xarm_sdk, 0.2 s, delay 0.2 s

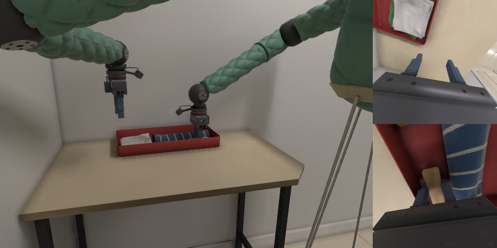R 743 -48 25, 0 0 -100, 90 -44 0, 33. L 806 285 194, 1 0 -100, -95 31 -1, 61. Base. Camera -55 697 417, 73 -62 -28, -65 -76 0
right.set_servo_cartesian([743.0, -48.3, 25.1, 179.9, -0.1, 64.0])
right.set_gripper_position(257)
left.set_servo_cartesian([806.4, 285.4, 194.3, -179.6, 0.2, -107.9])
left.set_gripper_position(468)
base.move(0.0, 0.0, 0.0)

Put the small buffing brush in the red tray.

right.set_servo_cartesian([743.1, -49.2, 24.6, 179.9, -0.1, 64.0])
right.set_gripper_position(373)
left.set_servo_cartesian([806.6, 285.3, 194.2, -179.6, 0.2, -107.9])
base.move(-0.1, 0.0, 0.0)
